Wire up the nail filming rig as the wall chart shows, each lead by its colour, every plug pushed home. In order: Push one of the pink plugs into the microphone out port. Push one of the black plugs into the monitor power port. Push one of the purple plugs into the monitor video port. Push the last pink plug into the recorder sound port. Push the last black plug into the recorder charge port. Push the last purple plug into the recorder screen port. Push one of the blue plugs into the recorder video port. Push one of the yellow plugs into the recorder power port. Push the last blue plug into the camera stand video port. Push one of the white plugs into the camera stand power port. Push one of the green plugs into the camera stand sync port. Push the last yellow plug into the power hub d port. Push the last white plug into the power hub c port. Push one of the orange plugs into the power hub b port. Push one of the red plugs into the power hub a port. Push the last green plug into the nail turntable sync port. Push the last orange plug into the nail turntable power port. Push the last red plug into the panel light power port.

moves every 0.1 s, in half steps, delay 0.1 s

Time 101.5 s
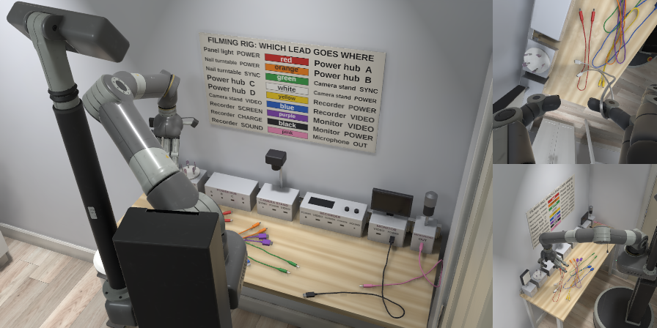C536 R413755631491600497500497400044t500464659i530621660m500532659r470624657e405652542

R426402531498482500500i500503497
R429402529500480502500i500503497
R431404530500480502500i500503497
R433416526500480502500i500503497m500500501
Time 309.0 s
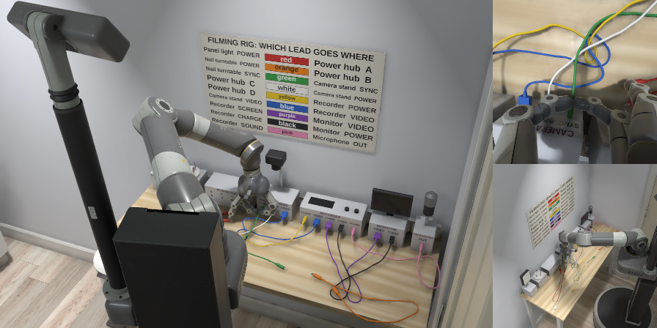C536 R492815611507600495405508530000t500484658i530599674m500505661r470598674e425685569

R500494500t500495500i500518488m500514500r500518488
R498492498t500495500i500513490r500513490
R496486489500498500500t500498500i500510492m500505501r500509493
R491476482500496500500m500501500
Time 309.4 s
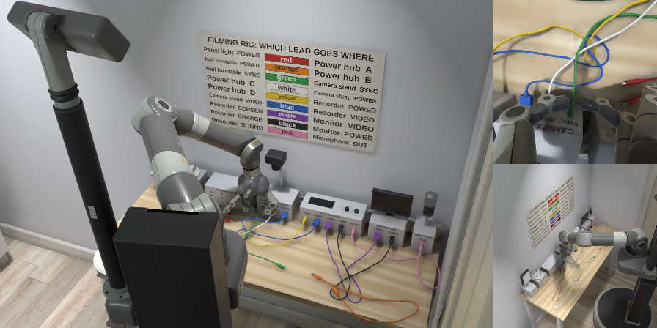C536 R492813611507600495405508530015t500480658i530621660m500518660r470620660e424684569

R477470476500486500500
R464468468502476500500
R449470464504460503500
R435478462503446505500
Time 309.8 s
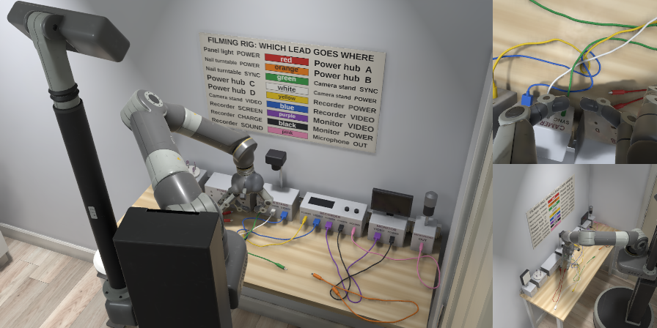C536 R486807605507600498402508516016t500479658i530624658m500518660r470625657e419677564

R427488462503438505500e458462459
R423496464503434505500
R421500463501432506500
R423500462501430506500
